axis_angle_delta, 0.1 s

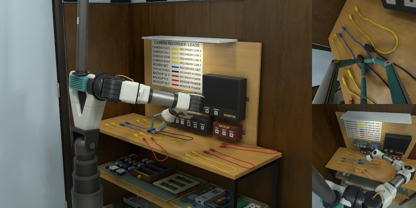R 534 63 11, -12 70 -71, 12 -70 -71, 7, tips 0 -13 199, 8 2 199, -8 2 199. Base. Camera -1025 -1635 717, 66 71 -23, 73 -68 -1

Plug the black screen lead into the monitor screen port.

position: 0.1 -0.4 2.6; rotation: 0.02 0.06 -1.00 1.5; gripper: 0.0; thumb: 0.0 0.0 0.0; index: -0.6 0.1 -0.1; middle: 0.6 0.1 -0.1
base: 0.0 0.0 0.0
